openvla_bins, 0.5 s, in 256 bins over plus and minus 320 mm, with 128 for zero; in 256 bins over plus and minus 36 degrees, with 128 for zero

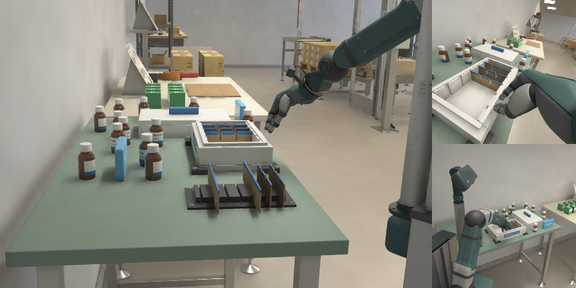R 143 -46 1316, -51 85 13, -18 -26 95, 4, tips 15 33 124, 16 60 126, 6 44 74. Base. Camera 393, 2 -97 -26

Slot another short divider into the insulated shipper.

128 128 128 128 128 128 11 128 128 128 128 128 128 128 128 128 138 128 143
